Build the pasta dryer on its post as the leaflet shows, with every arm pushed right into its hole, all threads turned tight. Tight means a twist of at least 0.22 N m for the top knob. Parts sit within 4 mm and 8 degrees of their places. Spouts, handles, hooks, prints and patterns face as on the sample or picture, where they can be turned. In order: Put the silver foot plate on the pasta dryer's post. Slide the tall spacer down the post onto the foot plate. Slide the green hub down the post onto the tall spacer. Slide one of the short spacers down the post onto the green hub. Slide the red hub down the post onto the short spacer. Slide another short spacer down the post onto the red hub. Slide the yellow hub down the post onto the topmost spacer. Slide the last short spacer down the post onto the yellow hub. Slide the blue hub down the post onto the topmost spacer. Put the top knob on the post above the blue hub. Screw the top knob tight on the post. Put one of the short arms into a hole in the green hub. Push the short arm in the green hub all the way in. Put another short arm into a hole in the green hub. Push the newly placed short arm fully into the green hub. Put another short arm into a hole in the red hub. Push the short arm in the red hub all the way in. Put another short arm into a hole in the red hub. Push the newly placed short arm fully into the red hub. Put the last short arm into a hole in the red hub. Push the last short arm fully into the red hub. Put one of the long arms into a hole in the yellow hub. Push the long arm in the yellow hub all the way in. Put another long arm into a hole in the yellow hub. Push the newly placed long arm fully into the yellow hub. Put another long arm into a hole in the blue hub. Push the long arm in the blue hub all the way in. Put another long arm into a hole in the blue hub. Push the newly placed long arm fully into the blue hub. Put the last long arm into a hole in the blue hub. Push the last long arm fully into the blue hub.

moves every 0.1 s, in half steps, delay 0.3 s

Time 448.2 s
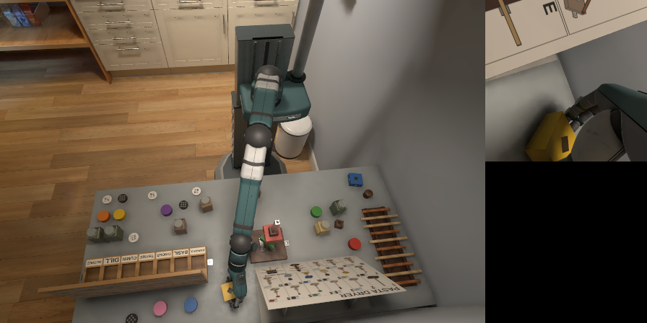C559 R497773268464592484527494404054t515509625i521578626m504578626e518680378

R495498498501530474500
R496500500499530475500
R496500500500528477500
R496500500498528477500
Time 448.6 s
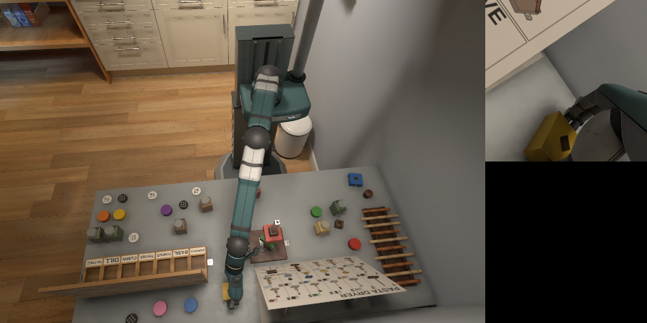C559 R497773268478597493508495400054t515509625i521578626m504578626e517683377

R496500500496530478500
R494500500495530476500
R494498500493530477500
R494500502491528478500
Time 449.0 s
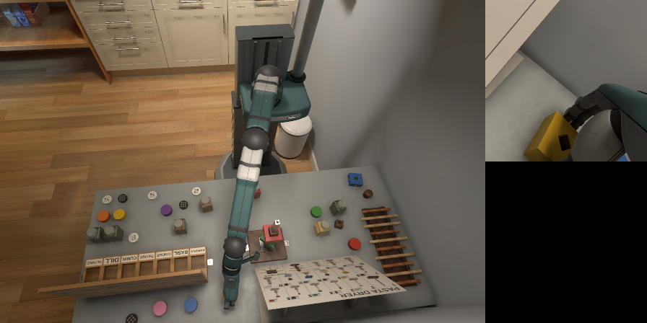C559 R497773267494600495486494401054t515509625i521578626m504578626e516685378

R497500503491528478500
R497502503491528478500
R494500502490528478500
R495502504487528477500
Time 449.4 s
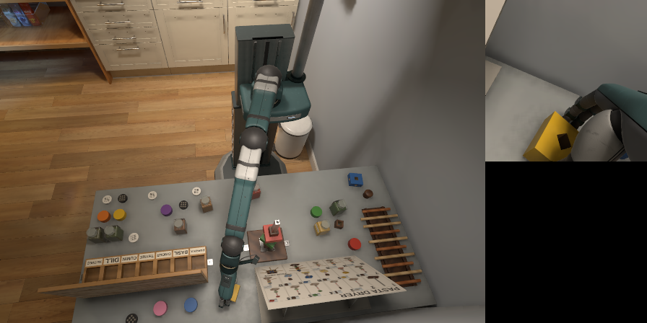C559 R496773267509599490465494407054t515509625i521578626m504578626e515684378

R497502503485528478500
R498502505483526479500
R497502503483524479500
R498502505482522481500
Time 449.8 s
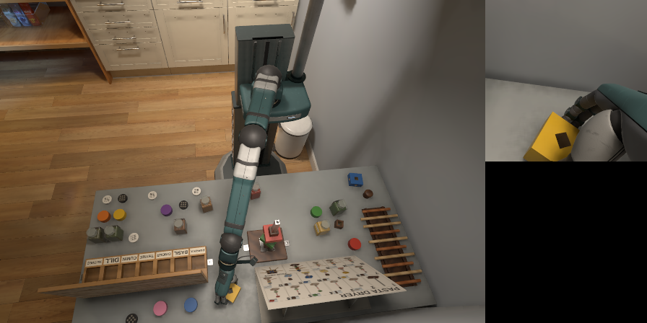C559 R496773267520596481448494415054t515509625i521578626m504578626e514681378

R498504505483520483500
R497502503486516486500
R499502503492510490500
R500500500496504495500
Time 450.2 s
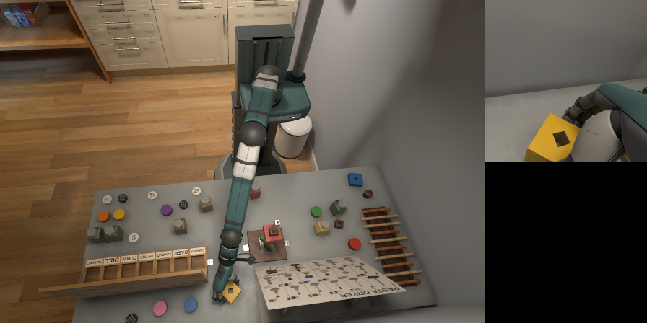C559 R496773268530588464431494428053t515509625i521578626m504578626e514678379

R500500500
hold
Rt501504499i500498499
Rt501506499i500497499m500498499
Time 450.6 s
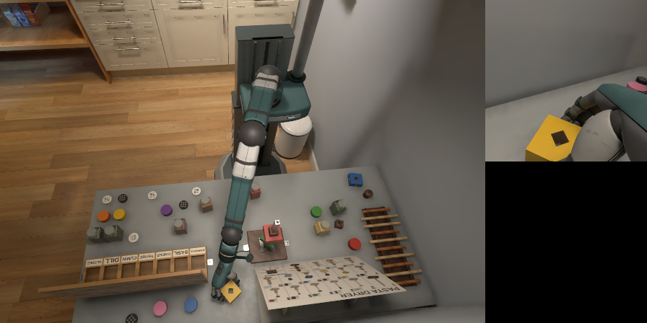C559 R496773268534583455425495434053t515509625i521578626m504578626e514678379

Rt502510499i500494499m500497499
R500496500t501513500i500491499m500495499
R500480500
R501462502t501514499i500490499m500494499
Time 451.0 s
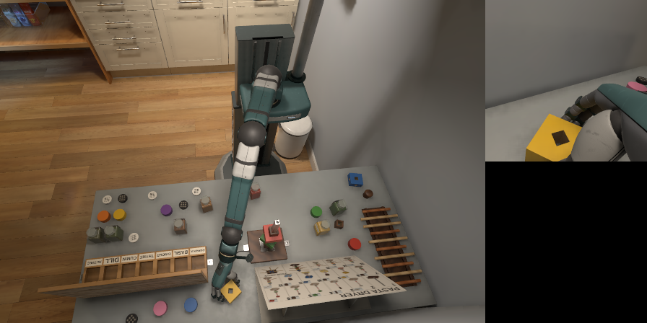C559 R496773268534583455425495434053t516510624i521578625m504578625e514678379

R501444504
R504436509
R509430518
R518428530
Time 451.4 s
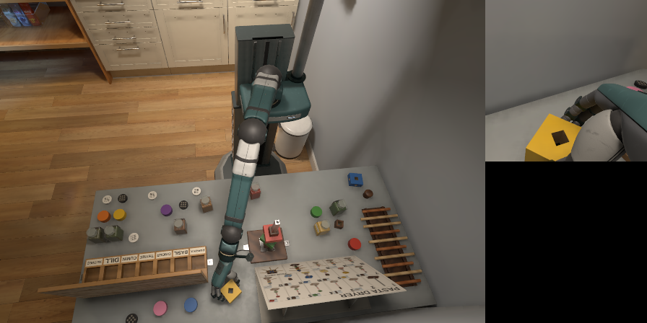C559 R496768268534583455425495434051t516511625i521577625m504577625e514674379

R524420540500498500500
R528412545
R529408549500496500500
R532408550
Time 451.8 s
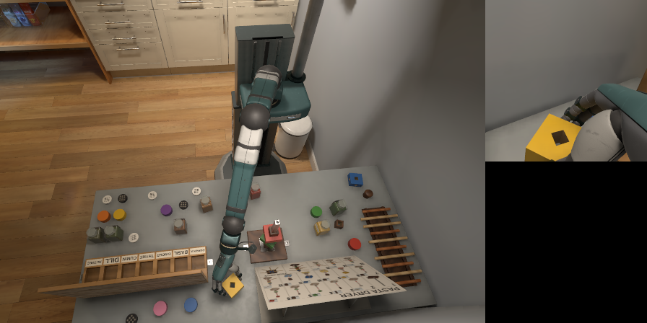C559 R497756271534583455425495434051t516511624i521577626m504577625e515661383

R532408550502496499500
R532406550
R530406551502496499500
R530406551
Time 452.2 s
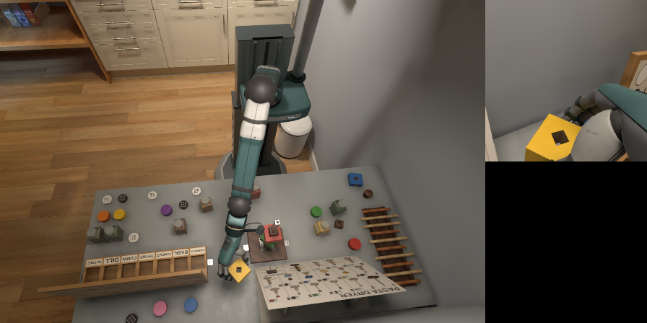C559 R503736283535582455426494433051t516511624i521577626m504577625e518641392

R532408550502496499500
R532408550500496500500
R532408550500496500500
R529408549502496499500
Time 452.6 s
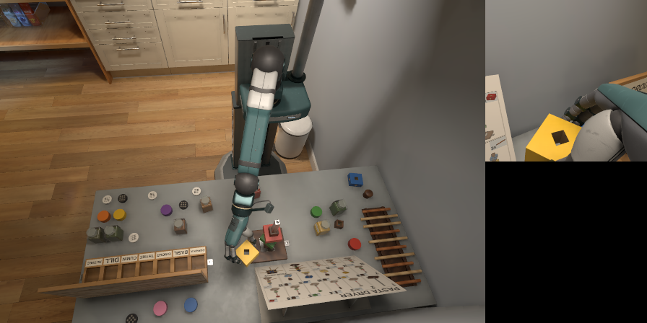C559 R509717293536583456428495431051t516511624i521577626m504577625e522626406

R527416543502496499500t500514499
R525426537
R520442531500496500500
R515456522
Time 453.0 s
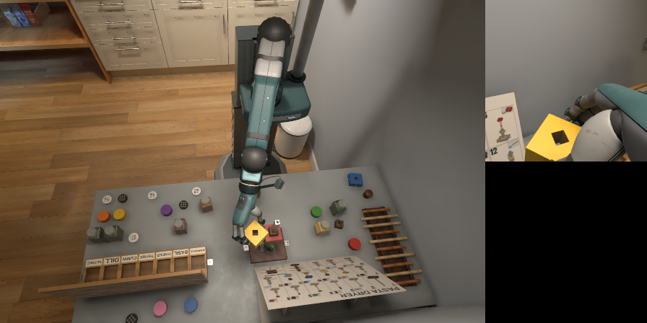C559 R515698303537583457429495429051t516511624i521577626m504577625e526614421

R509476512
hold
hold
hold
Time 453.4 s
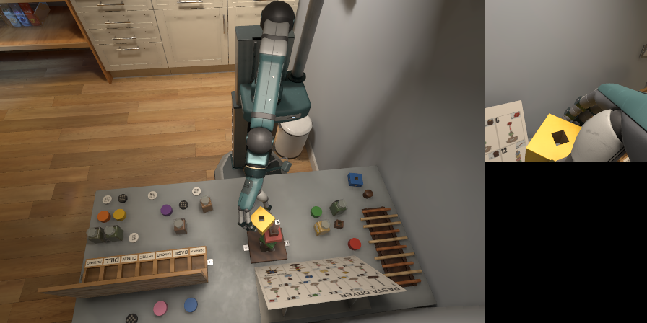C559 R518687309537583458431494428051t516511624i521577626m504577625e529609432

R518500502503496501500
R536502503504492500500
R551504504505488502500
R555506504505488502500
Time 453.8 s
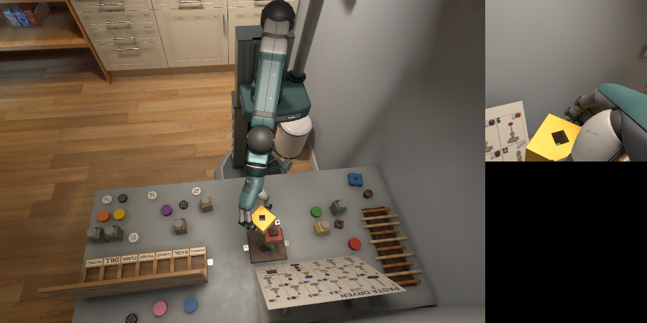C559 R519687309537583458431495428051t516511624i521577626m504577625e529609433

R546510504504490500500
R535512502504492500500
R520518501
R509522501
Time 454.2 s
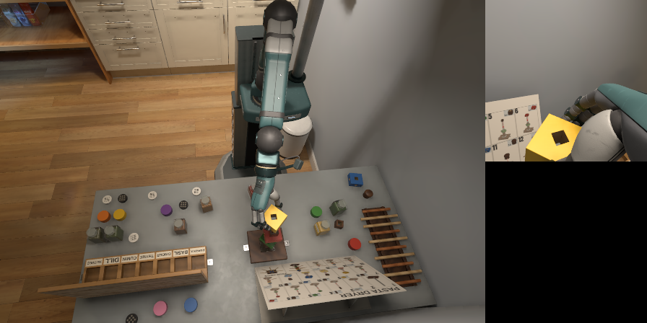C559 R529688311539585464437496423051t516511624i521577626m504577625e531609433

R503524501
R500522500
R500514500
hold
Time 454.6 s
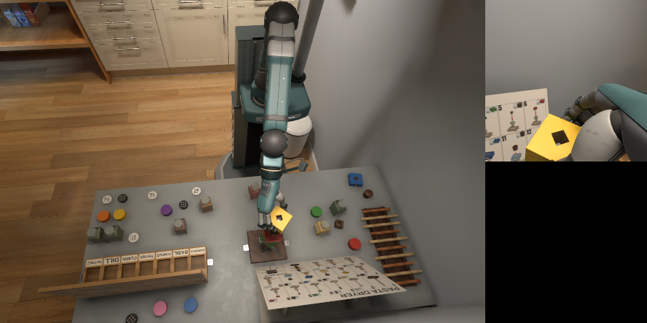C559 R532692311540585467439498421051t516511624i521577626m504577625e532609432

hold
hold
R500502500
R500504500
R500508500
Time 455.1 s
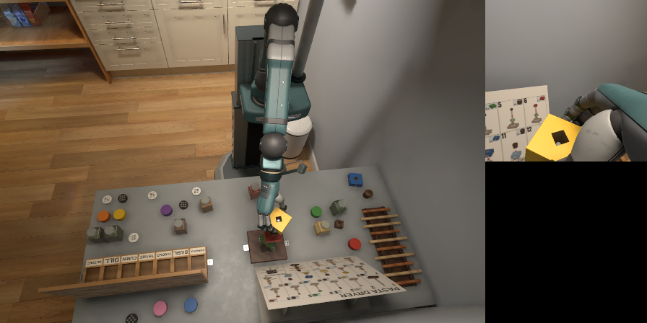C559 R532694311540585466439498421051t516511624i521577626m504577625e531610431

R500510500
R500510500
R500510500
R502510499
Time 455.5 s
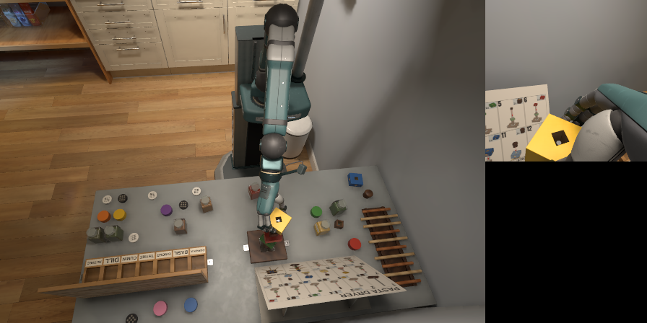C559 R532695311540585466439498421051t516511624i521577626m504577625e531610430

R502510499
R502508499
hold
hold
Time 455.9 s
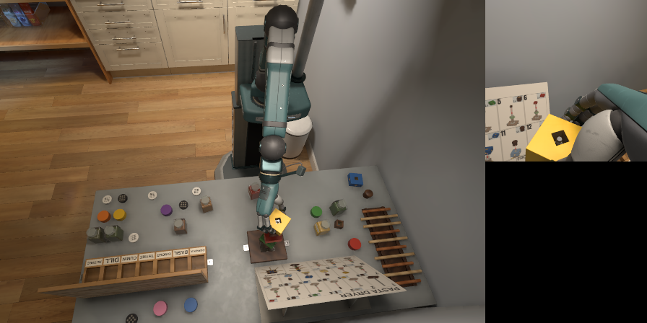C559 R532697311540585466439498421051t516511624i521577626m504577625e531610429

hold
R501516502
R501534502
R502554499
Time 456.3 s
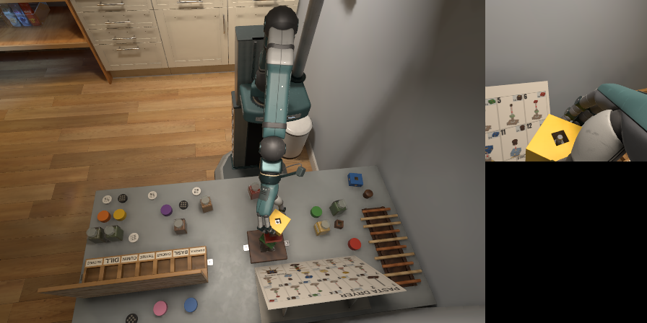C559 R532698311540585467439498421051t515511624i521577626m504577625e531611429

R502562499
R502554499
R501540502
R501528502
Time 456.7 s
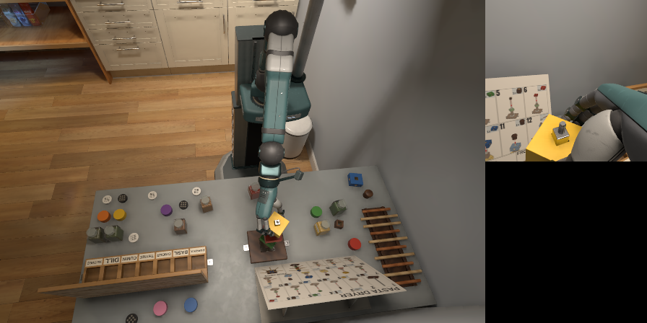C559 R532706311540585467439498421051t515511624i521577626m504577625e531612426

R502522499
R502518499
R502516499
R501510502
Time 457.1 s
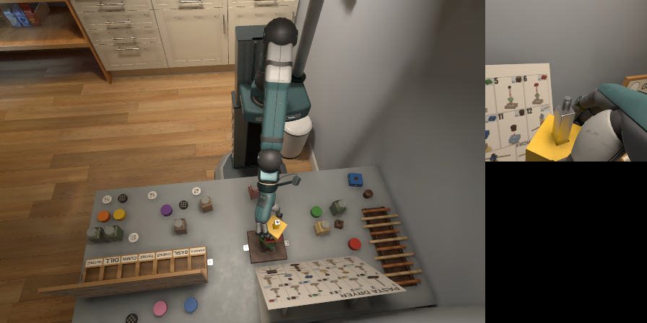C559 R532714311540585466439498421051t515511624i521577626m504577625e531614421

hold
hold
R502502499
R500500500
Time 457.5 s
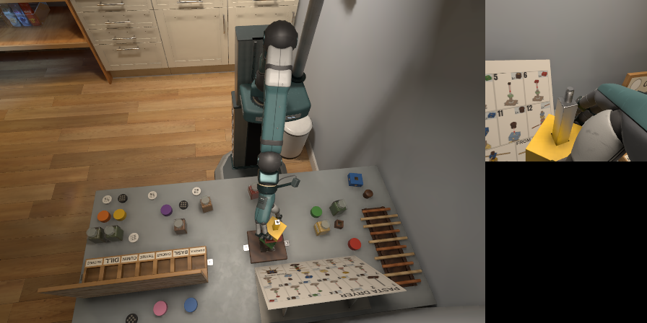C559 R532716311540585466439497421051t515511624i522577626m504577625e531615419

hold
hold
hold
R500500500
hold
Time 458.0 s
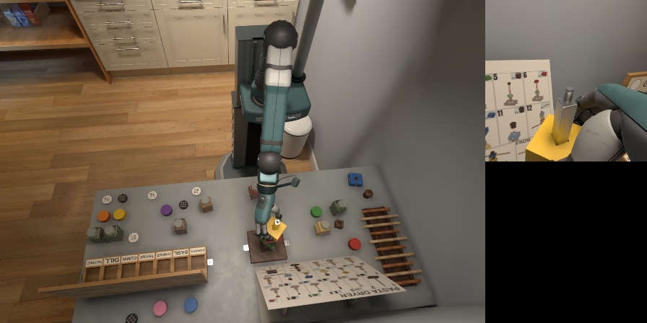C559 R532716311540585466439497421051t515511624i522577626m504577625e531615419

Ri499490498m501494499
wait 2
Rt500506500i500495500m500497500
Rt500499500i500501500m499500500
Rt500498500i500503500m499503500
Rt500496500i500504500m500505500
Rt500493500i500511500m500511500
Ri500509500m500509500
Rt500499500i500506500m500505500
hold
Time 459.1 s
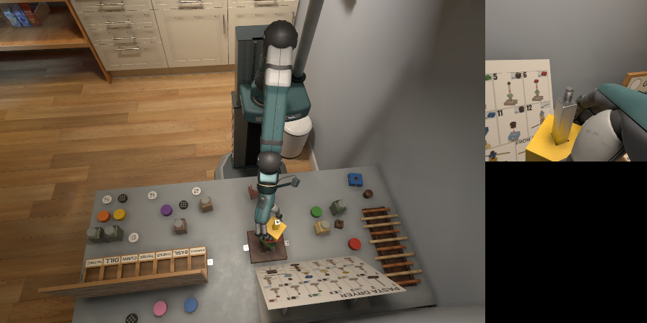C559 R532716311540585467439498421056t515508624i521580625m504580626e531615419

R495490504
R489474511500502500500
R478460521500504500500
R467456530500508500500
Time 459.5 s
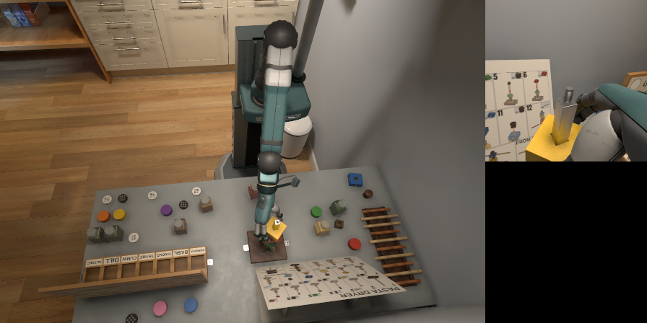C559 R532716311540585466439498421069t515504625i521588626m504588626e531615419

R469462542
R483470551501502502500
R510482565502494506500
R538494577503486507500
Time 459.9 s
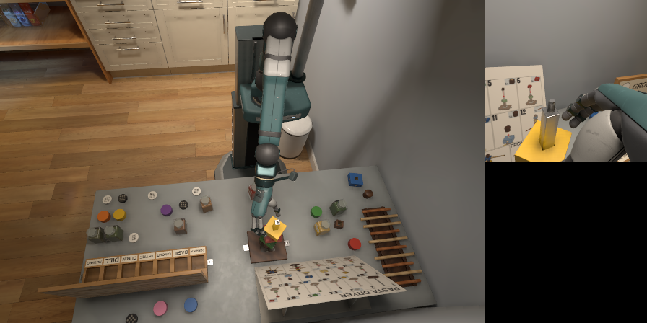C559 R528709315539585465436497423068t516505625i521588626m504588626e530612426

R560502584504480509500
R572506586502474512500
R578508581503470514500
R584510575503466514500
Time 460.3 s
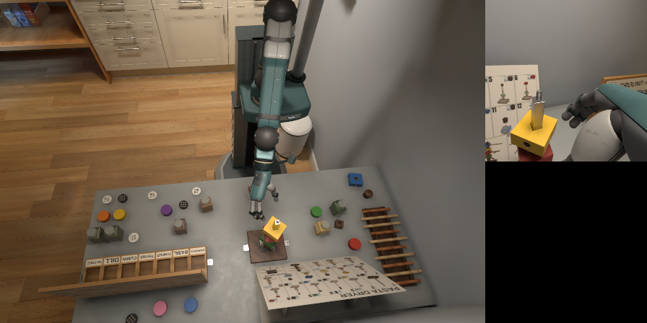C559 R529705328537587467439496421068t516505625i521588626m504588626e531607438

R585512566503464514500
R585514559503464514500
R585512553503462514500
R583512549503462514500
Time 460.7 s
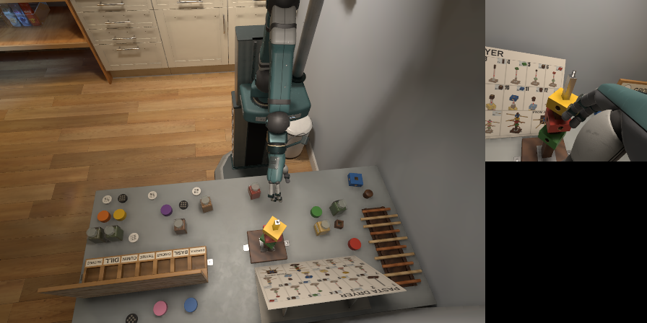C559 R543707345535591475456492410068t516505625i521588626m504588626e534605451

R583514547501462515500
R580514546501462513500
R577512543501464513500
R572510541500466511500
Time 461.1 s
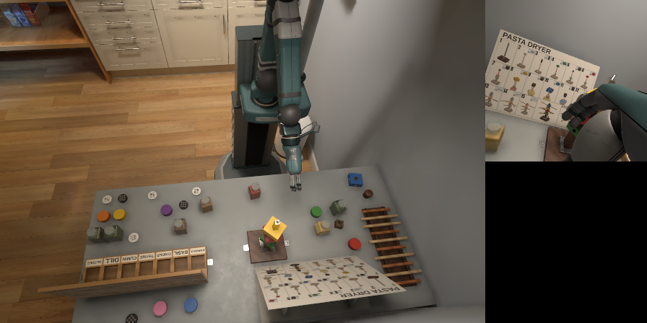C559 R559710356530594485481490402068t516505625i521588626m504588626e534604457

R560508533499472509500
R546506525498478507500
R530504516
R516502507500494500500
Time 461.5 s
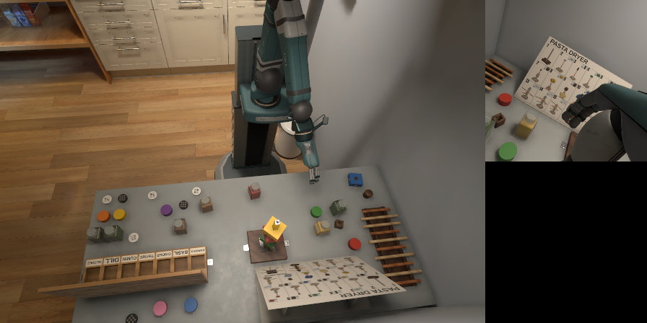C559 R573712365523597491507490401068t516505625i521588626m504588626e534604459

hold
R503500501
hold
B500500502
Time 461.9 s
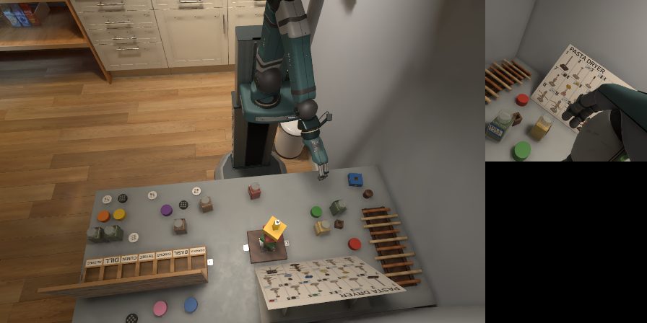C559 R579713369521598493517489402068t516505625i521588626m504588626e535604458

B500500507
B500500514
B500500522
B500500529
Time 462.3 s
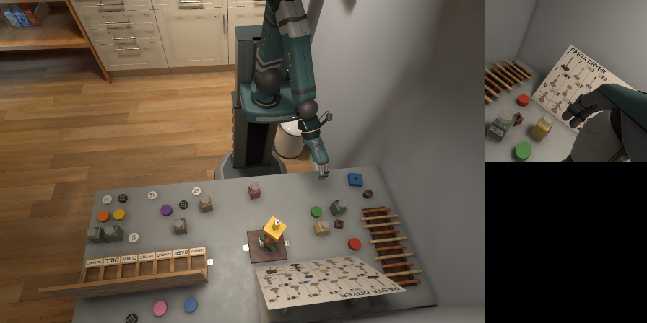C559 R579713369521597493518489402068t516505625i521588626m504588626e535604458

R500500500 B500500536
B500500543
B500500549
B500500555
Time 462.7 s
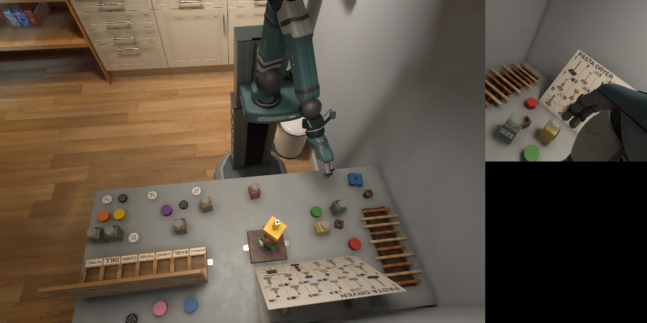C559 R585713372522597494523489403068t516505625i521588626m504588626e536604459

R502500499 B500500560
B500500566
R501500502 B500500570
B500500575
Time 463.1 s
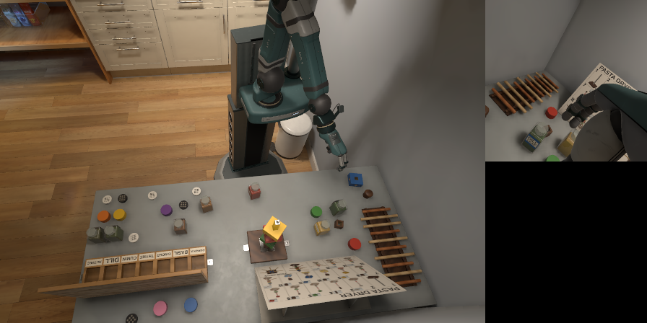C559 R599713380522597497536489407068t516505625i521588626m504588626e538604459

B500500579
B500500583
B500500584
B500500586
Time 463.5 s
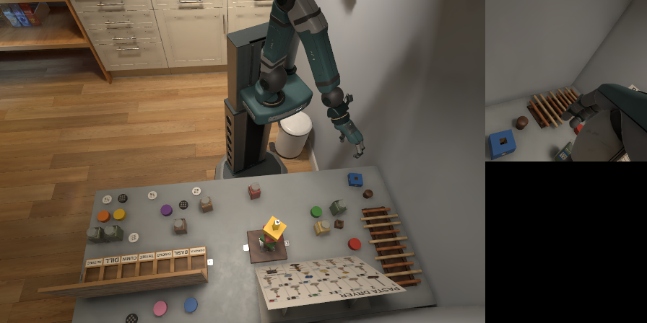C559 R616713395522597502554489416068t516505625i521588626m504588626e541604461

B500500588
B500500590
B500500590
B500500590
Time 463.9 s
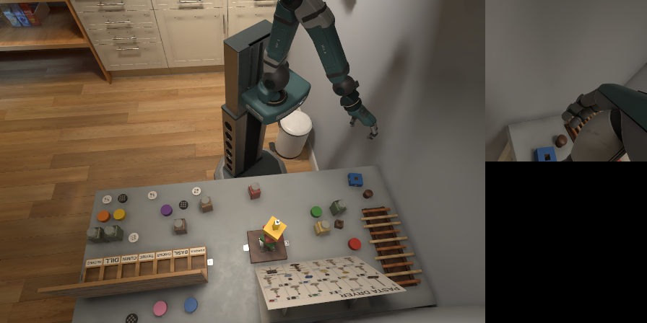C559 R633713418521597507572489431068t516505625i521588626m504588626e544604464

B500500589
B500500587
B500500585
B500500583
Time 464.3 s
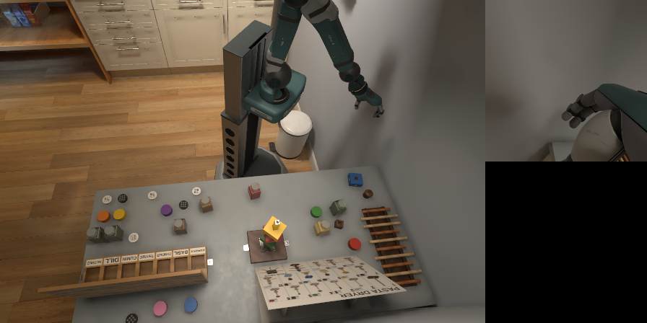C559 R645713446519597512587489452068t516505625i521588626m504588626e547604467

B500500580
B500500575
B500500571
B500500566
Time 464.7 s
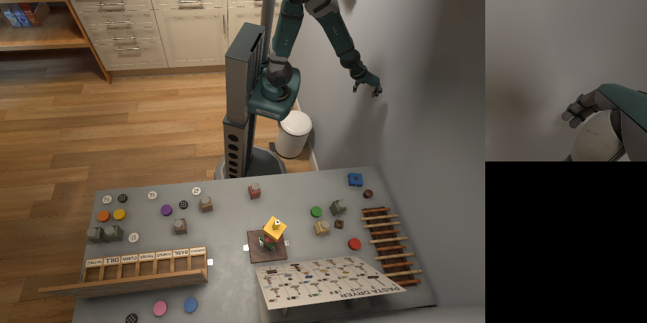C559 R649713474515597516596489475068t516505625i521588626m504588626e549604471

B500500561
B500500555
B500500550
B500500543
